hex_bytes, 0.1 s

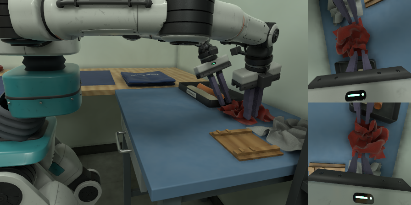R 323 232 619, 18 95 26, 94 -24 25, 15. L 282 230 748, 41 89 -20, -90 36 -23, 16. Base. Camera 1087, 1 31 95, 100 -3 0

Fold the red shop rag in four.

800800800800800800E58800800800800800800E51800800800
